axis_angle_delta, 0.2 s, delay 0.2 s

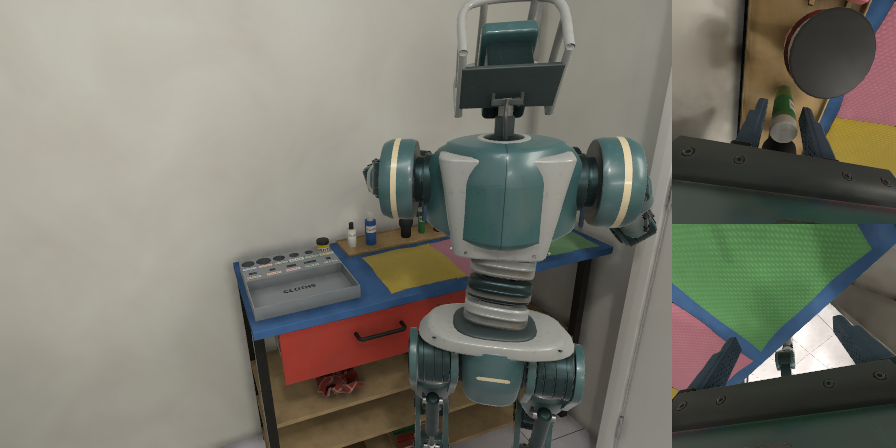R 530 -221 102, 0 0 -100, 0 -100 0, 110. L 622 219 72, 0 0 -100, -83 -55 0, 39. Base. Camera -948 68 685, 89 27 -37, 27 -96 -6

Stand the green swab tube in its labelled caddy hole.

right position: 0.0 0.0 0.0
left position: 0.0 0.0 0.0; gripper: 3.3
base: 0.0 0.0 0.0
